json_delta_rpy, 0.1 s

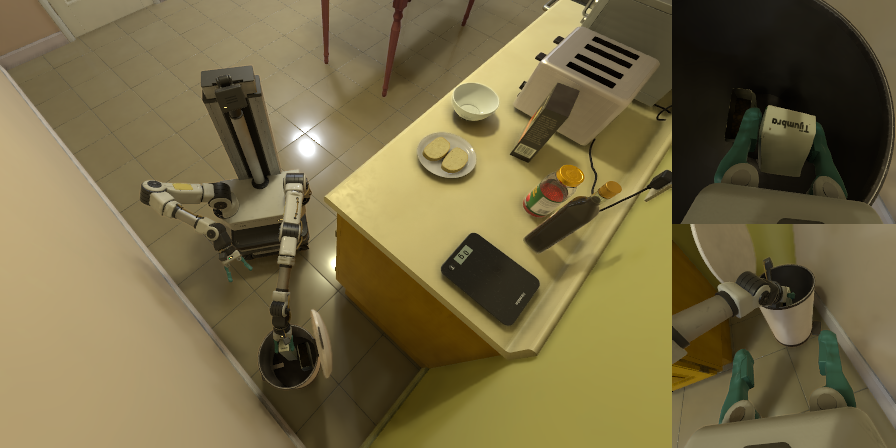R 469 -100 523, 80 32 -51, 40 -91 5, 72. L 757 18 322, 69 -7 -72, -8 -100 3, 49. Camera 938 191 1741, -45 10 -89, 19 98 1

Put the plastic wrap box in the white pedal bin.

{"left": {"position": {"x": -0.4, "y": 0.0, "z": -3.2}, "rotation": {"roll": -0.1, "pitch": 0.2, "yaw": 0.0}, "grip": 0.61}}
